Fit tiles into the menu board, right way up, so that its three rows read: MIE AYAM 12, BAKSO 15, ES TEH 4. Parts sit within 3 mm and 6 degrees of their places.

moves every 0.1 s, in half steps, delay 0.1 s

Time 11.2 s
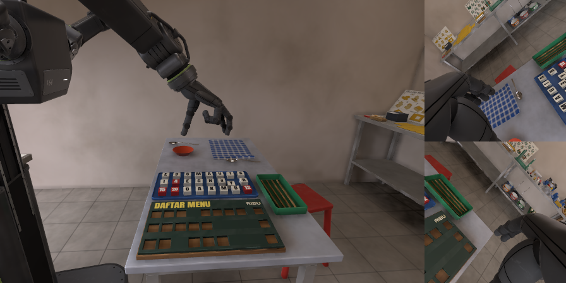C519 R498539371500600500597500524081t513489603i520589604m505590605r492533556l482532550e435458314 L449506486500600500403500476081t513510603i518411604m503410605r489410602l476412586e372457534

B544510487
B549511486
B553512484
L496498500 B556512484
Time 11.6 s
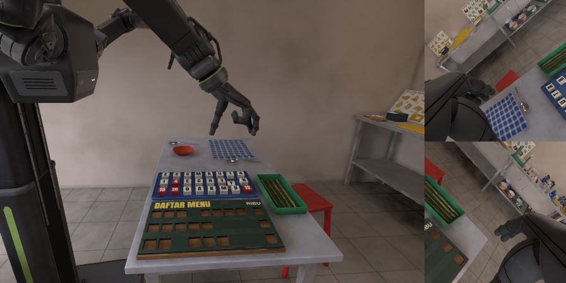C519 R516540375500600500598500520081t513489603i520589604m505590605r492533556l482532550e448458319 L471506491500600500402500480081t513510603i518411604m503410605r489410602l476412586e393457542

B556512483
B555512484
B553512484
B549511486
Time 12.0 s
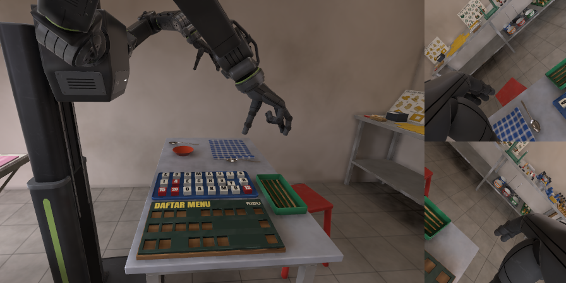C519 R536540378500600500599500515081t513489603i520589604m505590605r492533556l482532550e465458325 L497506496500600500401500484081t513510603i518411604m503410605r489410602l476412586e421457550

B543509487
B535508490
B527507492
B518505495
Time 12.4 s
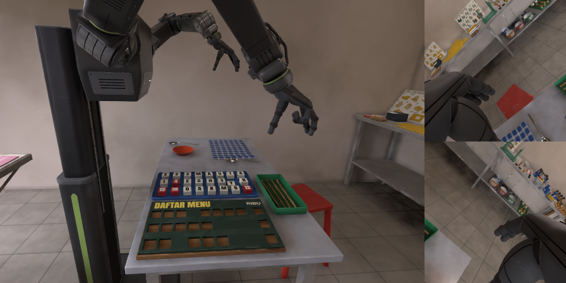C519 R551540380500600500599500512081t513489603i520589604m505590605r492533556l482532550e478458329 L516506499499600500401499488081t513510603i518411604m503410605r489410602l476412586e443457557

B509502497
hold
hold
hold
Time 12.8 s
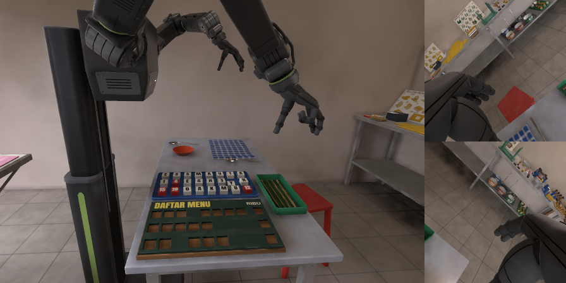C519 R553539380500600500599500511081t513489603i520589604m505590605r492533556l482532550e482458330 L519506500500600500401500489081t513510603i518411604m503410605r489410602l476412586e449457558

hold
hold
hold
hold
